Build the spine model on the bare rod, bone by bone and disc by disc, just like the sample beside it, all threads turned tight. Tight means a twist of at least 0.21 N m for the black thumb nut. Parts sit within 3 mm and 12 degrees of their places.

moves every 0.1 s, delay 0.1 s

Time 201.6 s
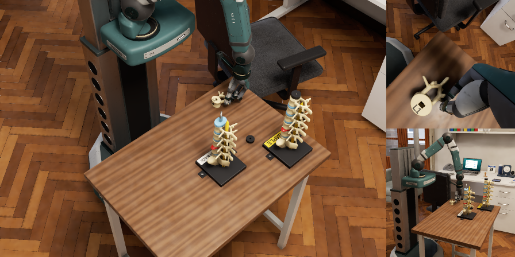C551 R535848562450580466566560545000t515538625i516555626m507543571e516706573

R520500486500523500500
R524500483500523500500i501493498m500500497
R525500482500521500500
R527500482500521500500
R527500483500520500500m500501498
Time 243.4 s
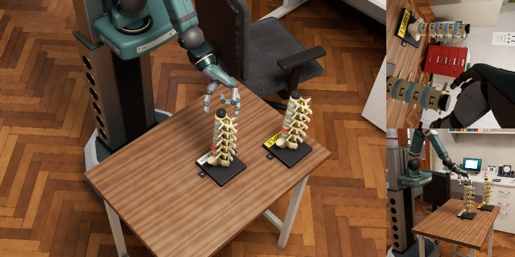C551 R522787498490568428599500487047t515504624i515588625m507544575e464680582

Rt500506500i500494500
Rt500506500i500494500
Ri500494500
Rt500504500i500495500
Rt500504500i500495500
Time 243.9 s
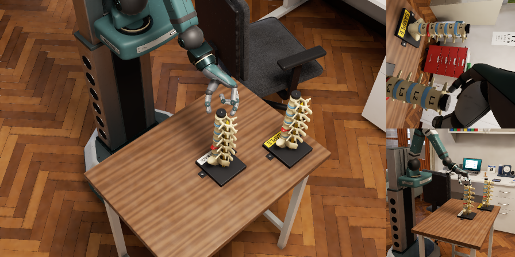C551 R522787498490568428599500487035t515511624i515578625m507544575e464680582

Rt500504500i500495500
Rt500504500i500496500
Rt500504500i500496500
Rt500504500i500496500
Rt500504500i500496500
Rt500504500i500496500
Rt500504500i500496500
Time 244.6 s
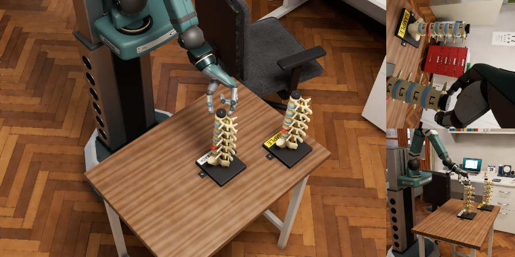C551 R522787498490568428599500487022t515519624i515569625m507544575e464680582

Rt500504500i500496500
Rt500504500i500499500
Rt500504500i500501500
Rt500504500
Rt500504500
Rt500504500
Rt500504500
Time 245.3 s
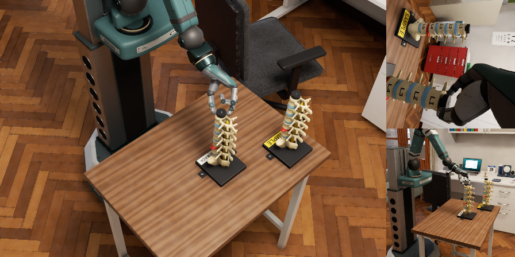C551 R522787498490568428599500487015t516527624i515569625m507544575e464680582

Rt500510498i501489498m500500498
Rt501521493i503478493m500500497
Rt503530488i505469488m500500497
Ri505471488m500500497
R500499499503502499500t503531488i506470488m500500497
R500499498508505498500m500500497
R500498496514510496500m500500497
R500498495520514495500
